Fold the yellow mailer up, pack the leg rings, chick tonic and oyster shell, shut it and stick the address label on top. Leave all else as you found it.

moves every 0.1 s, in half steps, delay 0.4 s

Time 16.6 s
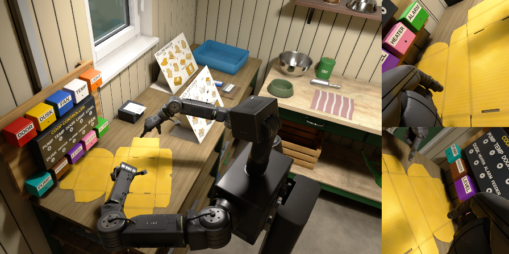C539 R466757541486599509410491457060t513489603i513588604m505537563r491534556l482532551e566723540 L439775481500600500550500413060t513511603i513412604m505464562r491466556l482468550e452717386

R503500497
hold
hold
hold
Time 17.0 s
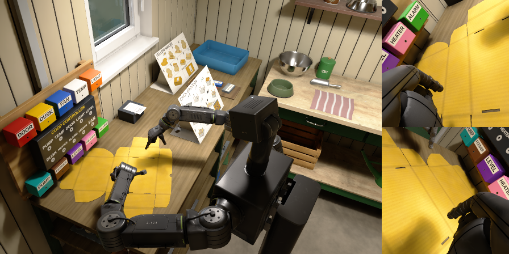C539 R471770539500600500407500463060t513489603i513588604m505537563r491534556l482532551e565725539 L439775481501600500550500413060t513511603i513412604m505464562r491466556l482468550e452717386

hold
R503496497
hold
R503496497
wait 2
R497518506 L501514499
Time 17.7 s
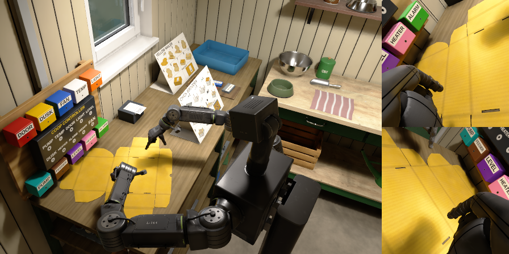C539 R471770539500600500407500463060t513489603i513588604m505537563r491534556l482532551e565725539 L439775481501600500550500413060t513511603i513412604m505464562r491466556l482468550e452717386

R490544515 L501534499
R480578528 L500568500
R471602539 L499590501
R471612542 L497596500
R476606538 L499584499
